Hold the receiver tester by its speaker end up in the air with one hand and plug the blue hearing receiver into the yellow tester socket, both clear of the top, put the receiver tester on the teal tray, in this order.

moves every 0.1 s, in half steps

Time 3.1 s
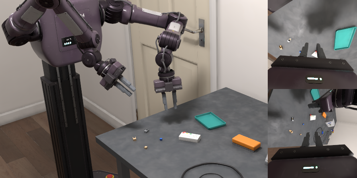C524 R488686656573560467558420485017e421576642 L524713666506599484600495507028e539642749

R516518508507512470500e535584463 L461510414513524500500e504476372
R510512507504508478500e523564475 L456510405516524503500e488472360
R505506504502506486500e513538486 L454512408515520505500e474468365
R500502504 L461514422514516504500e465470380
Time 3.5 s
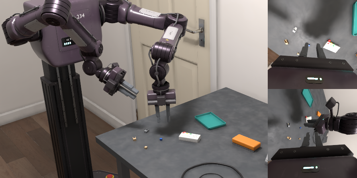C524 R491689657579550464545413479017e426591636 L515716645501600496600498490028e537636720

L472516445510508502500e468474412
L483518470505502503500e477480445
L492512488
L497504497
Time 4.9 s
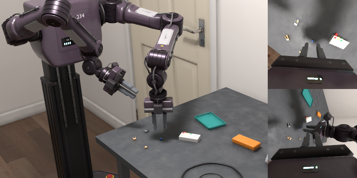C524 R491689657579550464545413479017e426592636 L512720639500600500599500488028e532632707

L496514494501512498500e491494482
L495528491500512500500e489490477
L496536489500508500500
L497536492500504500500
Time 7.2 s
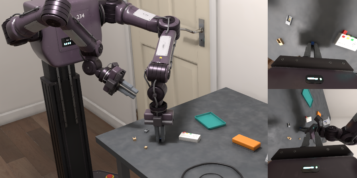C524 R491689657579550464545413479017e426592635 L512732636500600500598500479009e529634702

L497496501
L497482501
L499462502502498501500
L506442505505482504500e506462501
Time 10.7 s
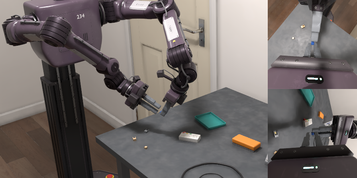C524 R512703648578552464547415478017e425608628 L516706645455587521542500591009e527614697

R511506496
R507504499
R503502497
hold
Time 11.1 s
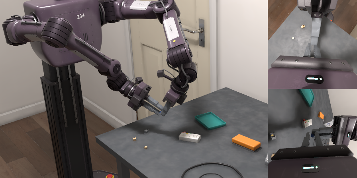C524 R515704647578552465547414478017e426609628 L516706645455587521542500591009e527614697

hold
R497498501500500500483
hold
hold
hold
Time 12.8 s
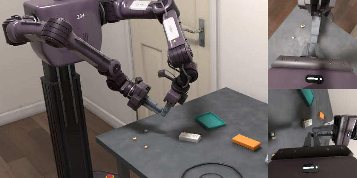C524 R514704647578552465547415478008e426609628 L518706645455587521542500591020e526614697

R475482511 L543504483497500492540
R462474515 L571510471490500480500
R457472517 L587520470483500466500
R461476517498500499500 L590530473478502452500
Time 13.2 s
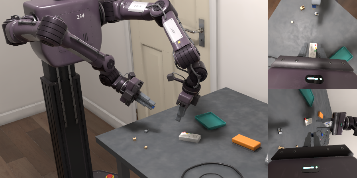C524 R506698650578552465547415478008e422606625 L534710638472595513542500591040e524615694

R471480515496500498500 L579536477477502450500
R480486510497500497500 L560538479478500457500e525522531
R487494505 L540538485485500471500e513538519
L520532494493500486500
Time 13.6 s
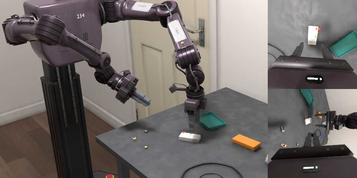C524 R503696652579550464546414479008e420605624 L547718634498600500543500590060e529618700

L505520498498500495500
R497496501
hold
L497498503
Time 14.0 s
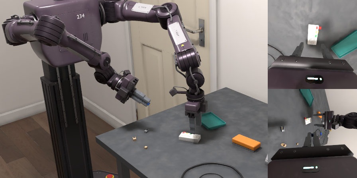C524 R503696652579550464546414479008e420605624 L547720634500600500543500590060e529620700

hold
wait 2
R497500501 L497496501
hold
R499498502
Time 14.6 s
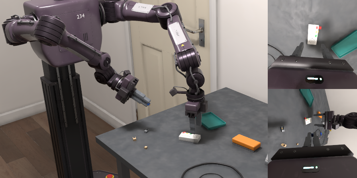C524 R503696652579550464546414479008e420605624 L547720634499600500543500590060e529620700

hold
R497498501
L497500501
L496504500
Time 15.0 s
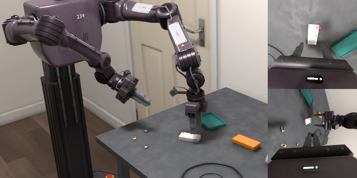C524 R503696652579550464546414479008e420605624 L547720634499600500543500590060e529620700

L495512502
L495524502501502498500
L496536500
L497536501e485540489
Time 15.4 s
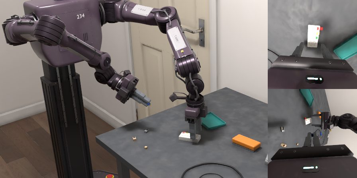C524 R503696652579550464546414479008e420605624 L547727634500600500544500590060e528624699

L497530503
L497522503
L497512501498500499460
L497504501498500499460
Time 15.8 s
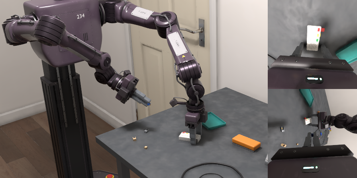C524 R503696652579550464546414479008e420605624 L547731634500600500543500590060e527629698

L497498503500500500460
hold
L497498501500500500460
L497498501500500500490
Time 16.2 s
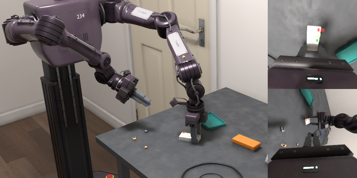C524 R503696652579550464546414479008e420605624 L547731634500600500543500590037e527629698

L497494503500500500490
L496478505500500500490
L493460506500504500500
L489452510501526503500
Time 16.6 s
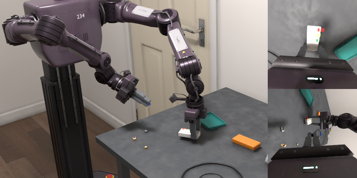C524 R503696652579550464546414479008e420605624 L546726634500600500547500588037e528626700

L484454515502550505500
L484464515501564507500
L485476513501570507500e496472494
L486482511500572509500
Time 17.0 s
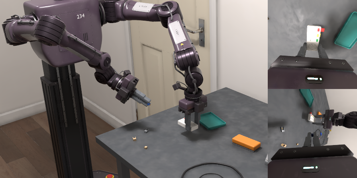C524 R503696652579550464546414479008e420605624 L544719637495600502584503554037e530619702

L485484509499572511500
L487486509498572510500
L486488511496572509500
L486490511495572511500
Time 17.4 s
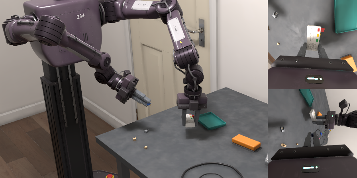C524 R503696652579550464546414479008e420605624 L541717639488599505599512501037e530615702

L487490509495572511500e498504490
L489490510493572510500e496506494
L488492512492572512500e491500491
L486492511492572512500e492502490
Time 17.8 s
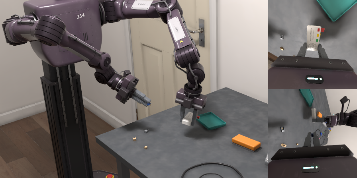C524 R503696652579550464546414479008e420605624 L539715641483598507583519448037e530614701

L487490509490572513500
L487490509489572515500e492502490
L487492509489570515500e491502487
L486494511487570514500e493500490
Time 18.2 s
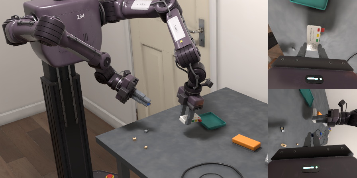C524 R503696652579550464546414479008e420606624 L537714643477597510542519411037e529613701

L487492509485570513500e493504492
L486494511484570515500e491506491
L486494511484570515500e492502490
L487492509484570517500e493500486
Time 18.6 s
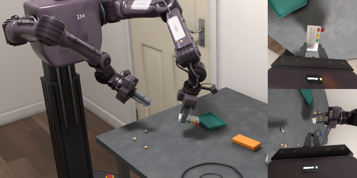C524 R503696652579550464546414479008e420606624 L535713644472595512487509401037e529613701

L487494509484570517500e490504484
L486496511481570518500e494502489
L486492511479568517500e496500494
L486492511479566517500e491500491
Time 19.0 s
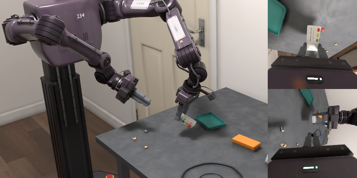C524 R503696652579550464546414479008e420605624 L532712646466593515439491421037e529612700

L485494513478568519500e493504490
L484492510477568520500e494502489
L486494511477566520500e491502487
L484494510476566520500e492504490
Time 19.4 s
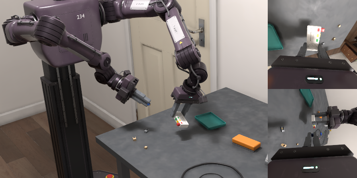C524 R503696652579550464546414479008e420606624 L530711649461590518412469465037e528611699

L483492512474566519500e498502495
L483494514473564521500e500500496
R499500502 L482494516473562521500e497502497
R503504499e504506502 L480492515476556518500e497500497
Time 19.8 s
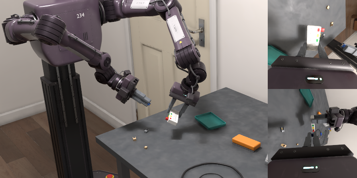C524 R503696652579550464546414479008e421605625 L526710651456588520413453517037e529611700

R507506494e505506504 L479492512480544515500e499502497
R516510490 L478490514489526510500e504502506
R523512489 L479488512496512505500
R516510494 L485492509
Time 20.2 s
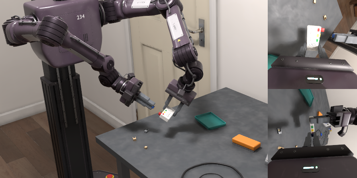C524 R508699650579550464546414479008e422606626 L523708654454586521421450536037e530610703

hold
L495498502500500500500
hold
hold
hold
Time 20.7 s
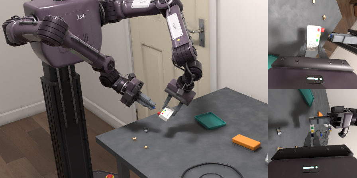C524 R508700650579550464546414479008e423606626 L522708654454586521421450536037e530609703

R503502497
R506504496
R503502497
hold
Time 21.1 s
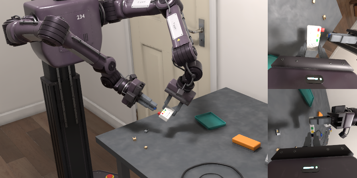C524 R509700649579550464546414479008e423607627 L522708654454586521421450536037e530609703

R497498501
hold
hold
R499500502501498498500
R503502499503496497500
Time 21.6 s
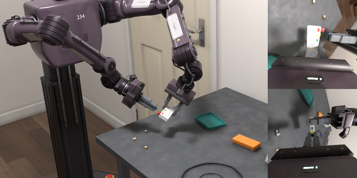C524 R509701649579550465545413479008e424606627 L522708654454586521421450536037e530609703

R506504496505494498500
R508504497503494499500e500496500
R505504498e496508494
R503502497e498510495
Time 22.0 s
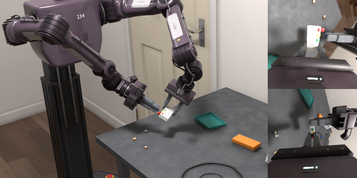C524 R511702648581550469546414479008e424605627 L522708654454586521421450536037e530609703

R501500498501500498500e499506497
Re499506497
hold
hold
R498498499
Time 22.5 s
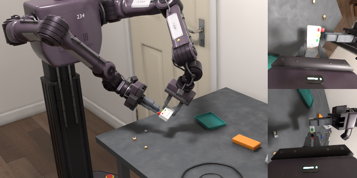C524 R512702648581550469545413478008e423606626 L522708654454586521421450536037e530609703

R501498498502498501500
R503500499
R503502499
R503504499
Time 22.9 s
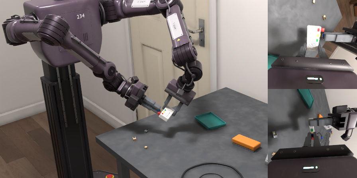C524 R513702647581550470545414478008e423606627 L522708654455586521421450536037e530609703

R505504498
R506504496
R506504496e498516495
R506506496e495522491
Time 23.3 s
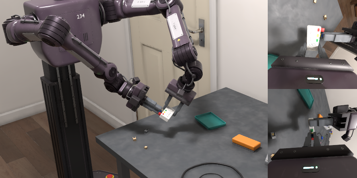C524 R514703647581550470545414478008e423607626 L523708654455587521421450535037e530609703

R506504496e496516494
Re499510497
hold
hold
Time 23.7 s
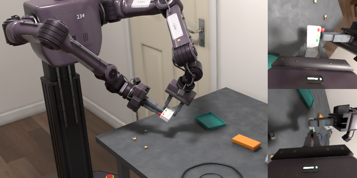C524 R515704647581550470545414478008e423609625 L523708654455587521420450535037e530609703

R498498499
R496496500
R493496501 L493496501
R492496503
